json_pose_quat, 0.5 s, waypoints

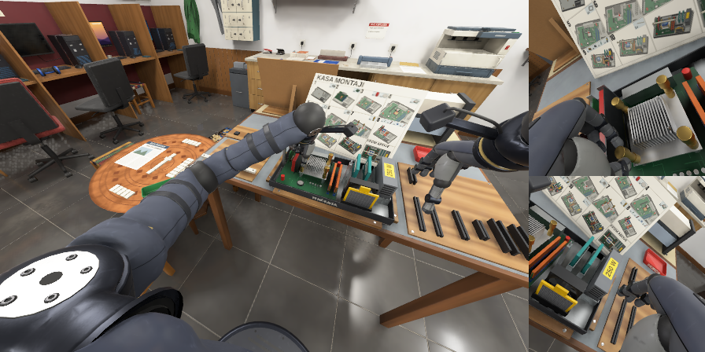R 499 -151 996, 0 0 -100, 100 0 0, 96, tips 15 -12 123, 21 106 124, 4 106 125, -13 107 122, -28 104 102. L 614 126 891, 0 0 -100, -96 -27 0, 4, tips 15 -34 124, 16 -61 124, 7 -44 73, -9 -40 65, -21 -40 59. Base. Camera 125 37 1262, 66 32 -68, 44 -90 0
{"right": {"position": [0.499, -0.151, 0.996], "rotation": [0.000, -0.707, -0.707, 0.000], "gripper": 0.096, "thumb": [0.015, -0.012, 0.123], "index": [0.021, 0.106, 0.124], "middle": [0.004, 0.106, 0.125], "ring": [-0.013, 0.107, 0.122], "little": [-0.028, 0.104, 0.102]}, "left": {"position": [0.614, 0.126, 0.891], "rotation": [0.001, 0.798, -0.602, 0.000], "gripper": 0.004, "thumb": [0.015, -0.034, 0.124], "index": [0.016, -0.061, 0.124], "middle": [0.007, -0.044, 0.073], "ring": [-0.009, -0.040, 0.065], "little": [-0.021, -0.040, 0.059]}, "base": [0.000, 0.000, 0.000]}

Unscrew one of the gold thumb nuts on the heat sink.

{"left": {"position": [0.614, 0.126, 0.890], "gripper": 0.000, "thumb": [0.002, -0.037, 0.123], "index": [0.028, -0.059, 0.124], "middle": [0.007, -0.044, 0.072], "ring": [-0.009, -0.040, 0.064], "little": [-0.021, -0.040, 0.058]}}
